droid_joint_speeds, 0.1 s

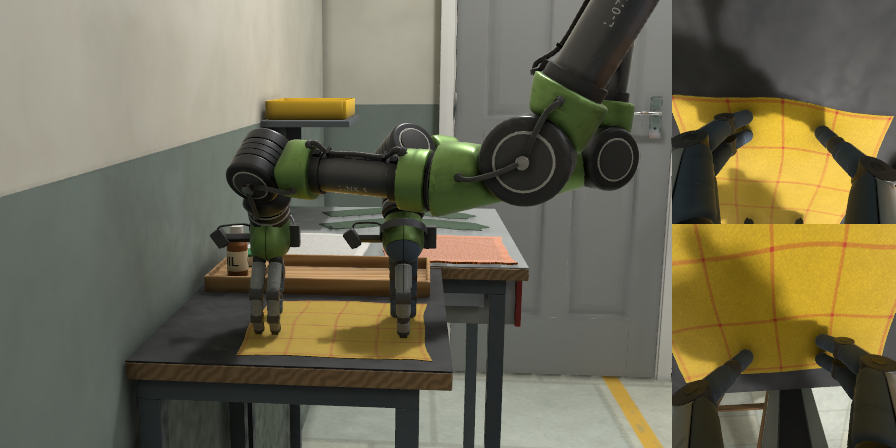R joints -30 -1 100 36 -82 116, 400 36 817, -1 -1 -100, 8 -100 1, 68, tips 0 -43 145, 12 42 146, -12 42 147. L joints -11 20 73 38 -82 104, 589 52 817, 0 1 -100, 8 -100 -1, 68, tips 0 43 145, 12 -42 146, -12 -42 146. Torso joints 658. Base. Camera 316 1102 1154, 16 -97 -19, -99 -17 -1

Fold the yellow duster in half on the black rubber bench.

[0.00, 0.01, -0.01, 0.00, 0.00, 0.00, 0.46, 0.000, 0.000, 0.000, 0.000, 0.000, 0.000, 0.000, 0.000, 0.000, 0.00, 0.01, -0.02, 0.00, 0.00, 0.00, 0.46, 0.000, 0.000, 0.000, 0.000, 0.000, 0.000, 0.000, 0.000, 0.000, -0.001, 0.000, 0.000, 0.00]
